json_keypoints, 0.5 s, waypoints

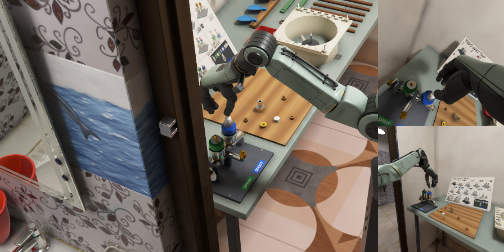R 194 510 181, 0 -1 -100, 40 92 0, 24, tips 19 35 148, 31 78 150, 9 78 150, -13 49 79. Camera -1084 283 1347, 71 18 -68, 15 -98 -10
{"arm": {"points": [193.7, 510.7, 301.3, 184.9, 490.0, 181.4, 202.6, 530.2, 181.2], "thumb": [19.1, 34.8, 148.3], "index": [31.1, 77.8, 149.8], "middle": [8.5, 77.9, 150.0], "ring": [-13.3, 48.6, 79.3]}}

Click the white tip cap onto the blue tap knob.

{"arm": {"points": [193.5, 509.9, 285.4, 184.8, 489.4, 165.5, 203.1, 529.6, 165.4], "thumb": [19.2, 34.6, 148.4], "index": [31.1, 78.2, 149.7], "ring": [-13.2, 48.6, 79.0]}}
